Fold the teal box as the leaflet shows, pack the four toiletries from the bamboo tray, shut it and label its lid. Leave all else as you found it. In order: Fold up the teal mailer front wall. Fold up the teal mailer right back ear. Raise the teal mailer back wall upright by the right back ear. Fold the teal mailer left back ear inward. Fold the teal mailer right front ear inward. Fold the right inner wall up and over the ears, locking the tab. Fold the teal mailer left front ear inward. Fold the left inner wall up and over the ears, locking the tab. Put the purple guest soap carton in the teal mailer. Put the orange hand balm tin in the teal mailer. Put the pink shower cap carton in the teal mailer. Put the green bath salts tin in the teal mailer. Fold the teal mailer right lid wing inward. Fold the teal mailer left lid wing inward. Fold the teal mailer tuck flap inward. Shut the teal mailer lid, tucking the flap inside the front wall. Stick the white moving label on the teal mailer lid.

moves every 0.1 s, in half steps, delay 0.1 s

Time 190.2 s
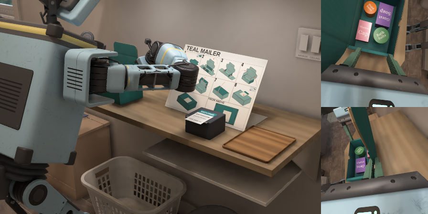C522 R467648723447561558574500567005e519621618 L423667746535586462426500433075e333626737

hold
hold
R504502505501502498521
R507502500499502497537
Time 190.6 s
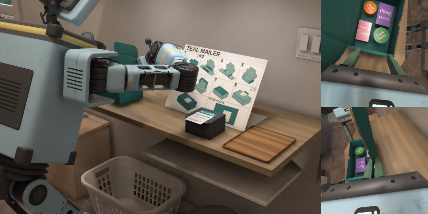C522 R467648723446561558574501568005e519621618 L423667746535586462426500433075e333626737

R515502488494504494500
R523502474489502488526
R531502458482500484500
R533506447478500482514
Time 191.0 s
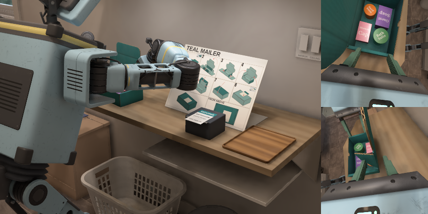C522 R471648719451568555574499567048e520618616 L423667745535585461426500433075e333626737

R500524448478500482500e508468486
R463542453480500483512
R449548461482500484500
R452544468482500487500
